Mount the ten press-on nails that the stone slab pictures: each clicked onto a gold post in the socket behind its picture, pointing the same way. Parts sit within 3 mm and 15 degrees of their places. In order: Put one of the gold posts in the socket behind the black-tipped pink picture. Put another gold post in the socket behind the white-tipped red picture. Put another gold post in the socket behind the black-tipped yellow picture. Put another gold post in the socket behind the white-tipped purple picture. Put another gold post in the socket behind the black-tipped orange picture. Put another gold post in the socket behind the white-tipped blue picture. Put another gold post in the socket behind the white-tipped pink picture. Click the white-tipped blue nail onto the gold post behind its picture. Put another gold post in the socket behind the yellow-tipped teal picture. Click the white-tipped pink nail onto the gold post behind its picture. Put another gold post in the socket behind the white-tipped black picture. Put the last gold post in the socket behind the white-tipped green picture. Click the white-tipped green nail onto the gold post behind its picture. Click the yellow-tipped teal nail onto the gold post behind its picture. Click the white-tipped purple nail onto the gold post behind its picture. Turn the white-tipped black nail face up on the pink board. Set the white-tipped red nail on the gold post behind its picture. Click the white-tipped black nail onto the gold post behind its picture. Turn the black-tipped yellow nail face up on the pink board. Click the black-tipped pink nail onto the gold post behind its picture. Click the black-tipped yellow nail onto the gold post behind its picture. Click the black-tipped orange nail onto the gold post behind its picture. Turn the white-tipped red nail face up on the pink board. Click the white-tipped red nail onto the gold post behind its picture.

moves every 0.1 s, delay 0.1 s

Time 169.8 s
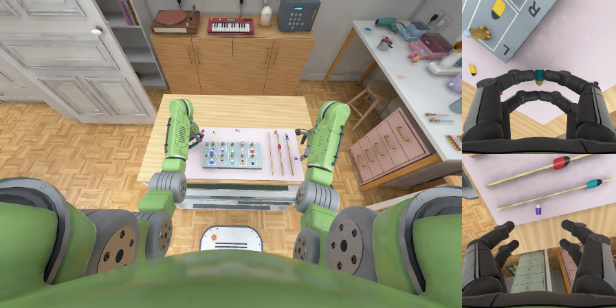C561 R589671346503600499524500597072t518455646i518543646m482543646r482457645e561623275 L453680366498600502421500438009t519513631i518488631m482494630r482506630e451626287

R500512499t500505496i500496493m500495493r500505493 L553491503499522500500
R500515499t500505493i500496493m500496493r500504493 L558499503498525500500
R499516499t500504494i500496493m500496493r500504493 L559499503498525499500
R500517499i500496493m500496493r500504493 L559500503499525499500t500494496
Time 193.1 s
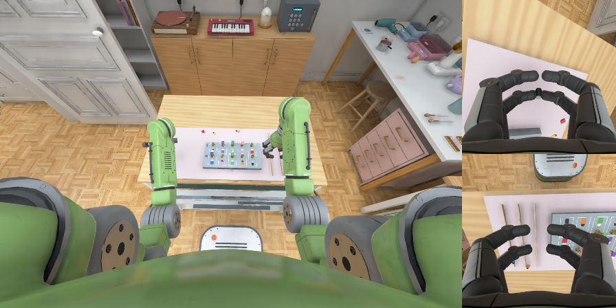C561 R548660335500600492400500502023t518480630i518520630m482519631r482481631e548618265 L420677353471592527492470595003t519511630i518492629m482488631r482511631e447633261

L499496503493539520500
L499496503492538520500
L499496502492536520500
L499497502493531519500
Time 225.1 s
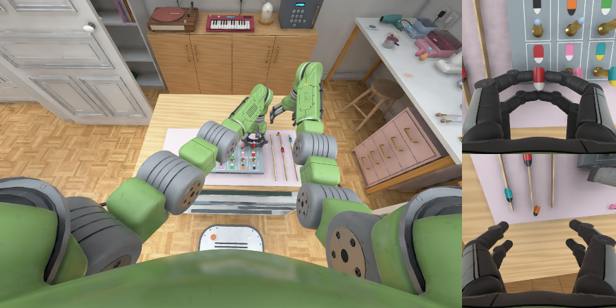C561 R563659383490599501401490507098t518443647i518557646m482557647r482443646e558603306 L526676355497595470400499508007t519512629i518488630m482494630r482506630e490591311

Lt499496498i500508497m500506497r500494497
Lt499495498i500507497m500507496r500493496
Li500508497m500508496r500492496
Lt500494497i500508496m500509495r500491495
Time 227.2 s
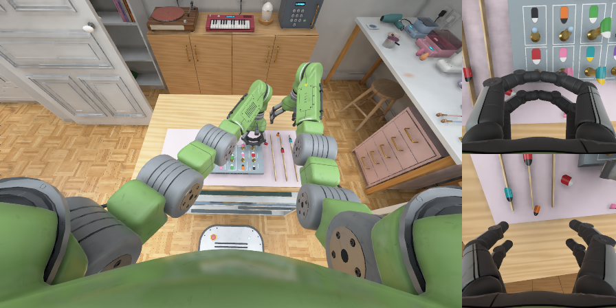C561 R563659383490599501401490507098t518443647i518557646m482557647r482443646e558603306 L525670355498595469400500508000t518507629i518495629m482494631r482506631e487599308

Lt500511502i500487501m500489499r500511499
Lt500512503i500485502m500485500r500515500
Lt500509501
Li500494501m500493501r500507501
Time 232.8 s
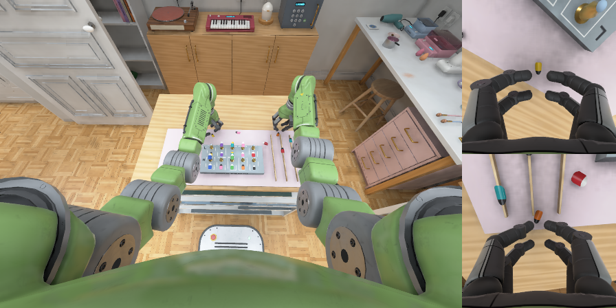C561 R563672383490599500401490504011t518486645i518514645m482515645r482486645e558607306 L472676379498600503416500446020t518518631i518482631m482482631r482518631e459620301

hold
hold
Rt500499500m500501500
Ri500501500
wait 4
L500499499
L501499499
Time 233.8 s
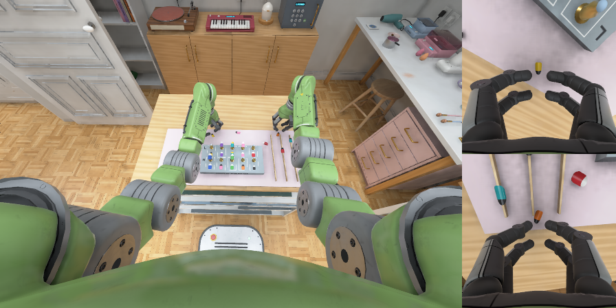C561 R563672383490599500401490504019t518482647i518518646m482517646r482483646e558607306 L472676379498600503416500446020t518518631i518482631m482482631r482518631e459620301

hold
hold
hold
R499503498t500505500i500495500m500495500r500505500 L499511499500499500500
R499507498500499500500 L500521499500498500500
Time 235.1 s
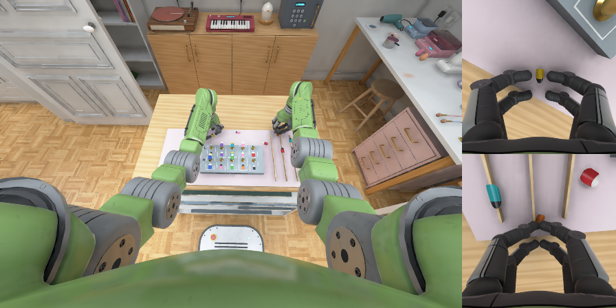C561 R563679383489599500401489503000t518492646i518507645m482507645r482493645e558608307 L472684380498600503417500444018t518517630i518483630m482483631r482517631e460620302

R500502499 Li500505501m500505500r500495500
Lt500497501i500504501m500505500r500495500
R499501498501499500500 Li500505501m500505500r500495500
Rt500496502 Lt500497500i500505500m500505500r500495500
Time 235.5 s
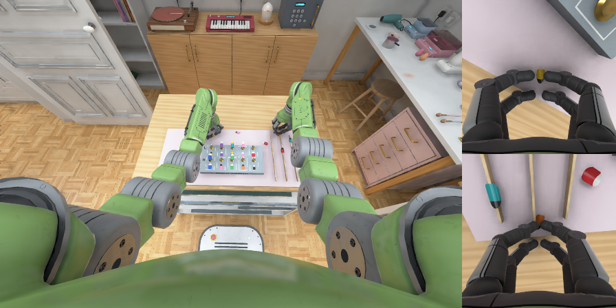C561 R563679383490599500401490503002t518493645i518510647m482510647r482491647e558609307 L473683380499600503417500444010t518513631i518487631m482489631r482511631e460620302

Lt500496500i500505500m500505500r500495500
Li500505500m500505500r500495500
Rt500496502 Lt500500499i500502499m500502499r500498499
Ri500499500 Lt500498498i500506497m500504497r500496497
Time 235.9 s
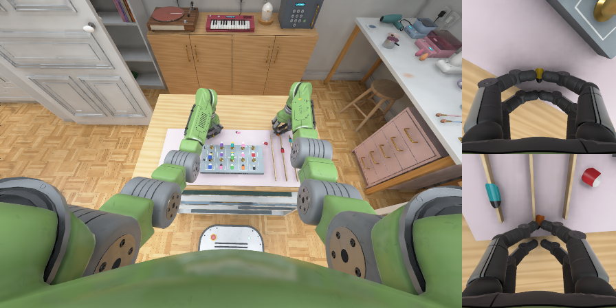C561 R563679383490599501401490502002t518492646i518510647m482510647r482490647e558609307 L473683380499600503417500444006t518511631i518489631m482493632r482507632e460620302

Rt500495503 Li500506496m500504496r500496496
Lt500496498i500507497m500505496r500495496
Rt500494503 L498499498m500505497r500495497
R499502499500499500500 L498497498
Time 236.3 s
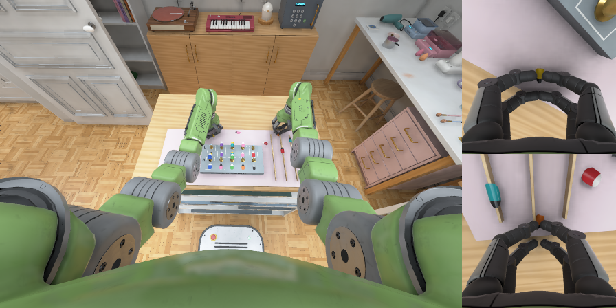C561 R563679383490599501401490502002t519492646i518510647m482510647r482490647e558609307 L473683380499600503417500444006t518511630i518489630m482494630r482506630e460620302

R495502501500492500500 L499493498
R491502503500484500500 L500490499
R487503505500480500500t499494502 L501492500i500508495m500506497r500494497
R486503505500480500500 L500497500
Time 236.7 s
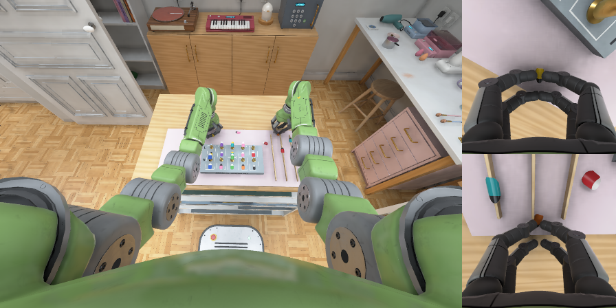C561 R561679385490599499401490488005t520489648i518509647m482510647r482490647e557605310 L472681380498600503417500444006t518511630i518489631m482494630r482506630e460620302

R486504503500482500500t498498501 Lt500495497i500510494m500507496r500492496
R486504501501485500500t498499500
R483504498501483501500t498501500
R478504497500479501500
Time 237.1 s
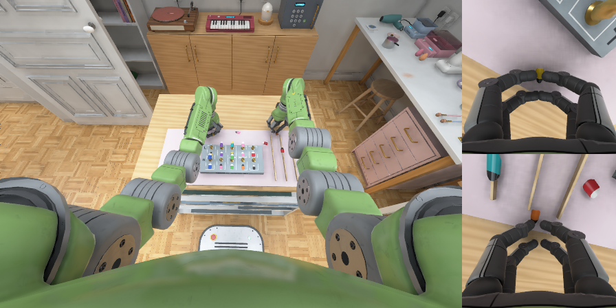C561 R557679386492600497407491466007t519486648i518509647m482510647r482490647e554603312 L472681380498600503417500444005t518511630i518489631m482494630r482506630e460620302

R475504496500477501500t498503500
R476504496500477501500t499504499
R479504495500481501500t499505499
R484504495500486501500
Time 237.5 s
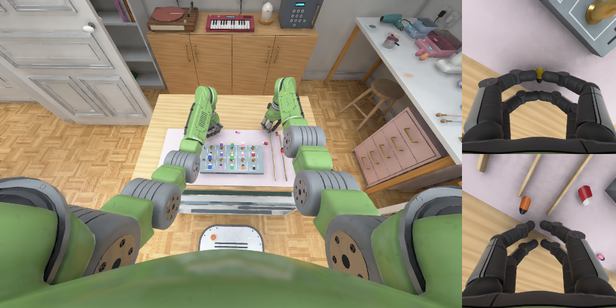C561 R548679386493600494422491439006t518487648i518509647m482510647r482490647e550601313 L472681380498600503417500444005t518511630i518489631m482494630r482506630e460620302

R491503496500492501500t499504499
R496502496
R498498497
R498492497t500500499i500503500m500502500r500497500
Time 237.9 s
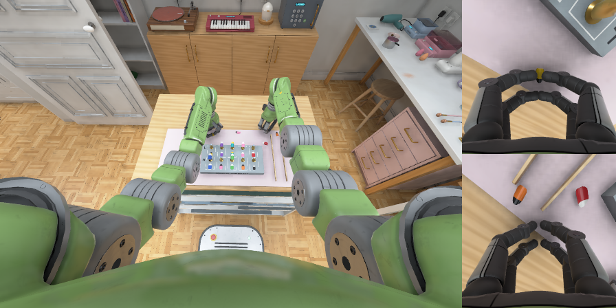C561 R546679385494600494428491431003t518490647i518509647m482510647r482490647e549602313 L472681379498600503417500444005t518511630i518489631m482494630r482506630e460620302

R499483498500500501500t500493500i500508500m500508500r500492500
R500478498t501491500
R500484497
R500493497
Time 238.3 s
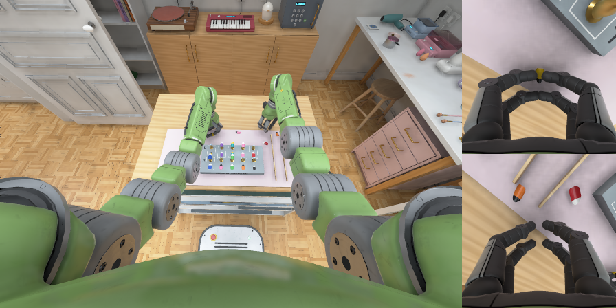C561 R546673385493600494428491431016t518484646i518516647m482516647r482484647e549601311 L472681379498600503417500444005t518511630i518489631m482494630r482506630e460621301

hold
hold
hold
hold
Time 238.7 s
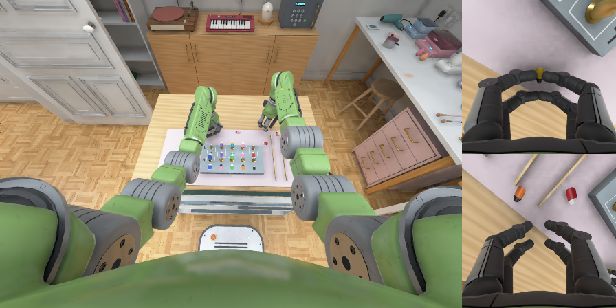C561 R545672385493600493428490431019t518483646i518517647m482518647r482483647e549601311 L472681379498600503417500444005t518511630i518489631m482494630r482506630e460621301

hold
R503488497500505499500 L500487494500503500500
R508480497501510498500 L501476488500509500500t501495498i500511493m500508496
R517482496501519497500 L502470477499518500500
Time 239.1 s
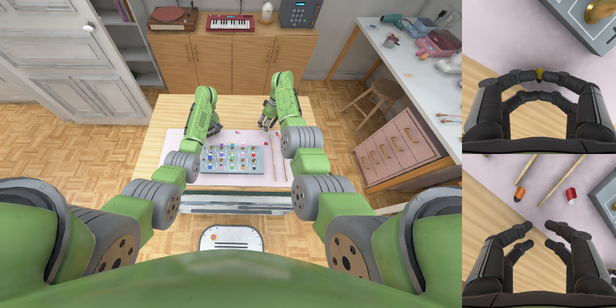C561 R546669384493600494425491435019t518483646i518517647m482518647r482483647e549601310 L472677378498600503415500447005t518511630i518489631m482494630r482506630e460621299

R523494494501527496500 L503472465499527500500
R526503494502531495500 L504479459498532500500i500508496
R526509495503531495500 L504488459498532500500t500496498i500504499m500509495r500491495
R520511496502523497500 L503495468498525500500
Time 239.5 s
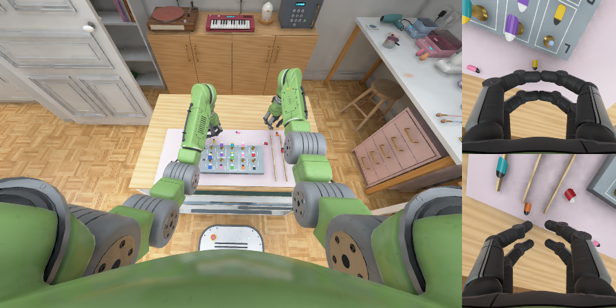C561 R556668383498600498406497466019t518483646i518517647m482518647r482483647e553606306 L474668365500600502402500481000t519508629i518496628m482494630r482506630e459626289

R510508498501512498500 L501498483498513500500
Li500505498
L499500500499501500500
Li500504498m500509496r500491496
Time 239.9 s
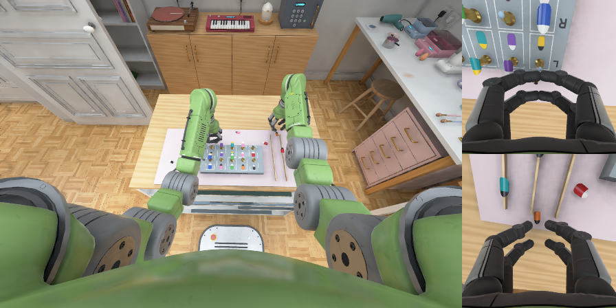C561 R560671383500600499402499482019t518483646i518517647m482518647r482483647e553607306 L474667359500600501400500498000t519507629i518496628m482494630r482506630e459627286

Lt500500501i500499501m500504499r500496499
Lr500497498
R502500498500502500500 Lt499500500m500503498
R504503497501503500500 Li500501500
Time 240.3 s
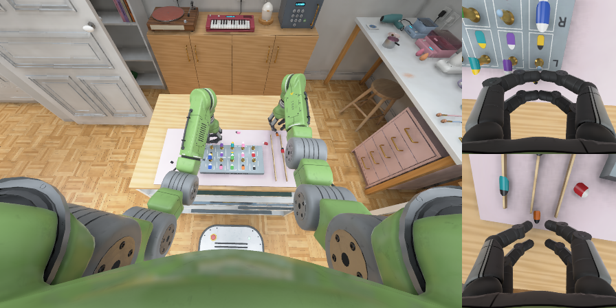C561 R560671383500600500402500482019t518483646i518517647m482518647r482483647e553607306 L474667359500600501400500499000t519508630i518494629m482494631r482506631e459627286

R503503497501503500500 Lt500498499i500503499m500505497r500495497
Lt500495497i500506497m500508495r500492495
R500499499
Lt500499499i500501499m500502498r500497498
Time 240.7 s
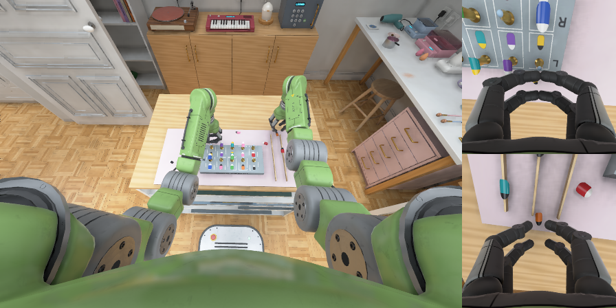C561 R561672382500600500401500485019t518483646i518517647m482518647r482483647e554609305 L474667359500600501400500499000t518507630i518495629m482494630r482506630e459627286

Li500501500
Li500500499r500498499
Li500501500
hold
Li500501500m500502499
Lt500501500i500499500m500499499r500501499
Lt500506500i500493500m500492500r500508500
Lt500511501i500488501m500486500r500514500
Li500487501m500486501r500514501
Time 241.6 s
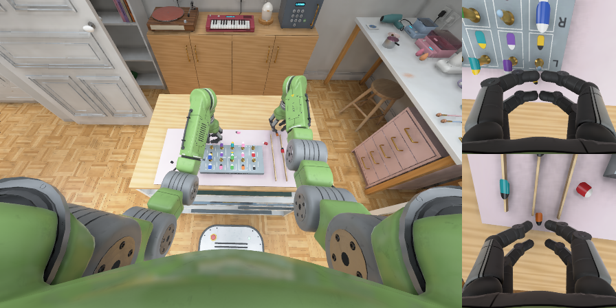C561 R561672382500600500401500485019t518483646i518517647m482518647r482483647e554609305 L474667359500600501400500499008t518513630i518489630m482487630r482512630e459627286

Lm500491501r500509501
Lm500497500
Li500499500r500501500
hold
L500496499r500499500
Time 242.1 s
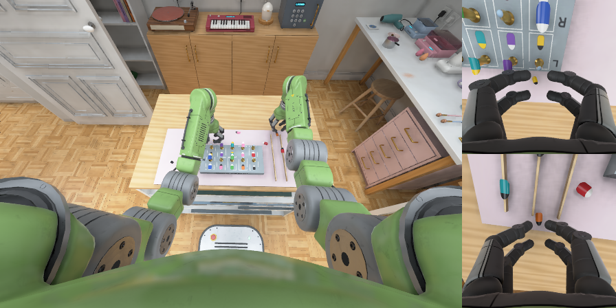C561 R561672382500600500401500485019t518483646i518517647m482518647r482483647e554609305 L474667359500600501400500499023t518519631i518480631m482479630r482521631e459627286

L500491499m500501500
L500488499
L500488499r500499500
L500488499
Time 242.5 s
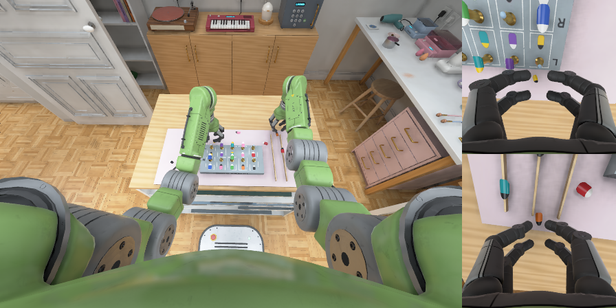C561 R561672382500600500401500485019t518483646i518517647m482518647r482483647e554609305 L474664359500600501400500498023t518519631i518481630m482480630r482520631e459625287

L499488499
L499492498
L499496498
hold
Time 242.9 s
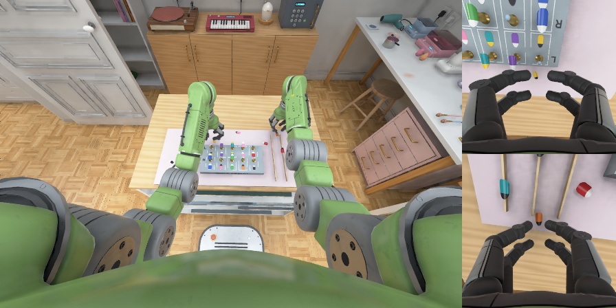C561 R561672382500600500401500485019t518483646i518517647m482518647r482483647e554609305 L474660359500600501400500498023t518519631i518481630m482480630r482520631e459623287

hold
hold
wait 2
R499502499t500503500i500495500m500496500r500504500
R499506499t500504500i500494500m500495500r500505500
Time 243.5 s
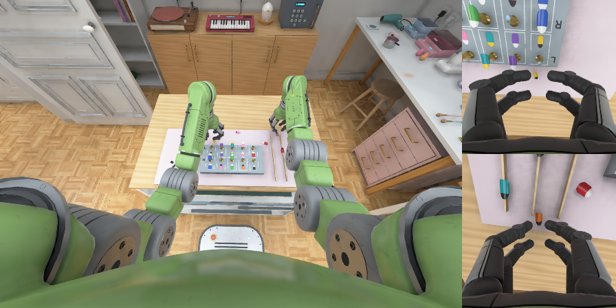C561 R561672382500600500401500485018t518483646i518517647m482517647r482483647e554609305 L474660359500600501400500498023t518519631i518481630m482480630r482520631e459623287

R499509498t500504500m500495500r500505500
R500509498t500504501i500495500m500495500r500505500
R500509498500501500500t500502501i500499500m500498500r500501500
R500508499t500504499i500493498m500494498r500506498
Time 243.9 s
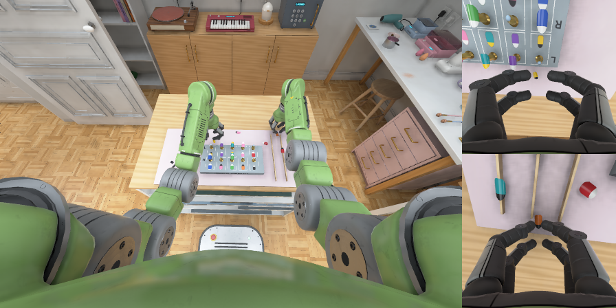C561 R561676382500600500401500486007t518488647i518511647m482511647r482489647e554610305 L474660359500600501400500499023t518519631i518481630m482480630r482520631e459623287

R500509499t500502500i500499500m500498500r500502500
R500507499t500504498i500495498m500495498r500505498
Rt500501501i500502501m500501501r500499501
R499501498500499500500t500500501
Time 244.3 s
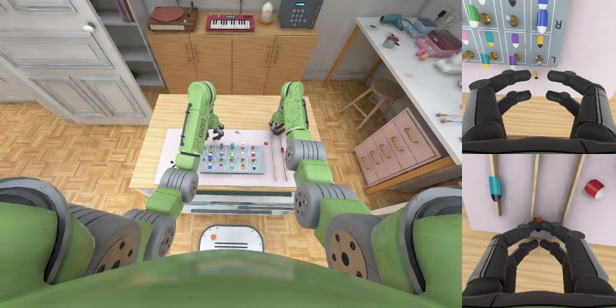C561 R561679383500600500401500486001t518491646i518508646m482508646r482492646e554610305 L474660359500600501400500499023t518519631i518481630m482480630r482520631e459623287

R497501498500493500500t500500501
R495501498500485500500
R492501498500476500500i500501500
R489501497500470500500
